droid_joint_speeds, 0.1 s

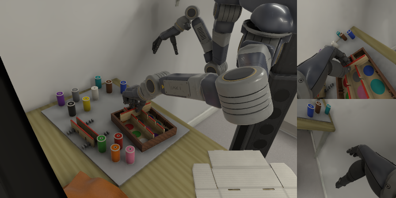R joints 94 9 -54 137 31 -108 -20, 324 -316 112, 0 0 -100, 100 0 0, 96, tips 15 -12 123, 21 106 124, 4 106 125, -13 107 122, -28 104 102. L joints 62 90 -117 111 78 -20 3, 439 137 69, 8 -11 -99, -63 76 -14, 0, tips 15 -39 124, 24 -52 125, 6 -52 125, -10 -42 56, -22 -42 51. Torso joints 571. Base. Camera 384 872 627, 1 -82 -57, -100 -5 5

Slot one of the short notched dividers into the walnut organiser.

[0.00, 0.00, 0.00, 0.00, 0.00, 0.00, 0.00, 0.00, 0.000, 0.000, 0.000, 0.000, 0.000, 0.000, 0.000, 0.000, 0.000, 0.000, 0.000, 0.000, 0.000, 0.000, 0.000, 0.00, 0.00, 0.00, 0.00, 0.00, 0.00, 0.00, 1.00, 0.000, 0.000, 0.000, 0.000, 0.000, 0.000, 0.000, 0.000, 0.000, 0.000, 0.000, 0.000, 0.000, 0.000, 0.000, 0.000, 0.000, 0.000, 0.00]
